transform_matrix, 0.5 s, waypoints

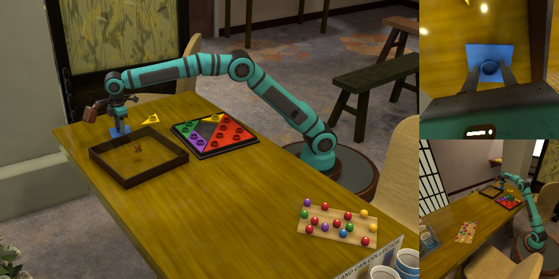R 918 -468 26, 0 0 -100, 8 100 0, 45. Base. Camera 1700 1205 1041, -53 -68 -51, -79 61 0
matrix: -0.997 0.078 -0.001 0.918 0.078 0.997 0.000 -0.468 0.001 0.000 -1.000 0.026; gripper: 0.045
base: 0.000 0.000 0.000

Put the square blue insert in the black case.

matrix: -0.997 0.078 -0.001 0.918 0.078 0.997 0.001 -0.468 0.001 0.001 -1.000 0.025; gripper: 0.028
